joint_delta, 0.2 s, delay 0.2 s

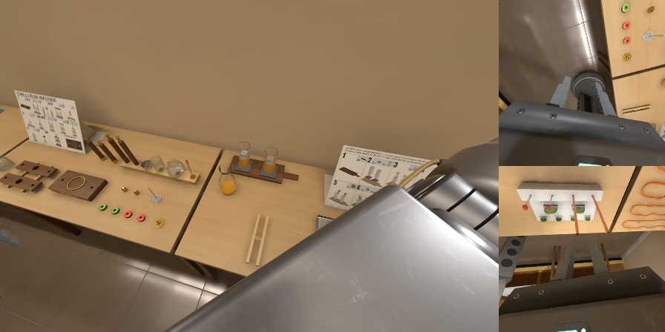R joints -1 101 -112 76 -4 37 -68, -143 -743 247, -40 23 -89, -50 -87 1, 30. L joints 113 50 -120 103 -75 12 -24, 505 394 383, 0 0 -100, 26 -96 0, 42. Torso joints 925. Base. Head -30 51. Camera 116 -38 835, 54 -31 -78, -50 -87 0

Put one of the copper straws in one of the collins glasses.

R503480500483501499508500 L500499500501500500501500 B500500500
